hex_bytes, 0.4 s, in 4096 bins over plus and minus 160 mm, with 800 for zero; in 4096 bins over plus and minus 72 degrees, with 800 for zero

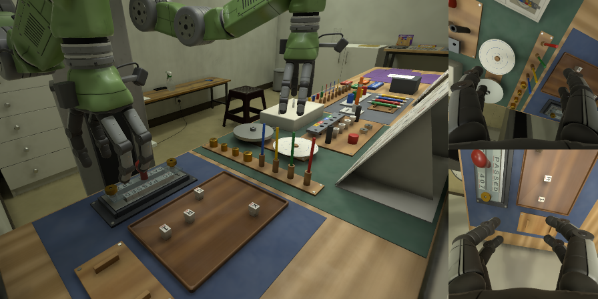R -184 200 358, -2 100 -1, 86 1 -51, 74, tips 19 -45 147, 18 45 147, -18 45 147, -18 -45 147. L 170 177 600, 0 100 0, -39 0 -92, 126, tips 18 74 147, 18 -74 147, -18 -74 147, -18 74 147. Base. Camera 1172, -1 45 89, 100 3 0

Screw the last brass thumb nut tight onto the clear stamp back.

done
